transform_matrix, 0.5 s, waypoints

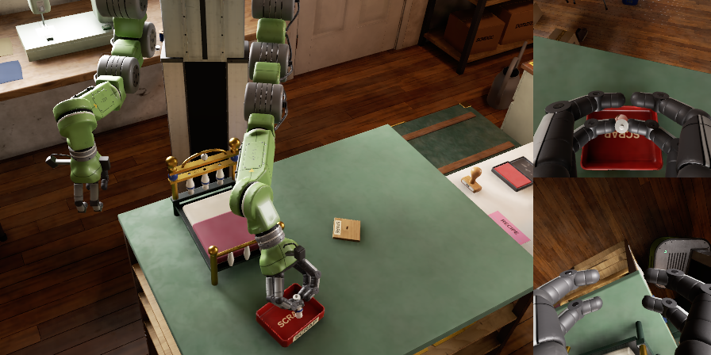R 491 -253 103, 0 0 -100, -100 0 0, 48, tips 19 -32 130, 18 32 130, -18 32 130, -18 -32 130. L 799 240 94, 54 44 -72, 64 -77 0, 5, tips 19 16 128, 18 -5 127, -18 -13 130, -18 13 130. Base. Camera 1485 98 1117, -72 5 -69, 4 100 3
right matrix: 0.001 -1.000 0.000 0.491 -1.000 -0.001 -0.002 -0.253 0.002 0.000 -1.000 0.103; gripper: 0.048; thumb: 0.019 -0.032 0.130; index: 0.018 0.032 0.130; middle: -0.018 0.032 0.130; ring: -0.018 -0.032 0.130
left matrix: 0.555 0.635 0.536 0.799 0.456 -0.772 0.442 0.240 0.695 -0.001 -0.719 0.094; gripper: 0.005; thumb: 0.019 0.016 0.128; index: 0.018 -0.005 0.127; middle: -0.018 -0.013 0.130; ring: -0.018 0.013 0.130
base: 0.000 0.000 0.000

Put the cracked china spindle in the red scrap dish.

left matrix: 0.555 0.635 0.537 0.799 0.456 -0.772 0.442 0.238 0.695 -0.001 -0.719 0.066; thumb: 0.019 0.017 0.129; middle: -0.018 -0.006 0.126; ring: -0.018 0.006 0.127
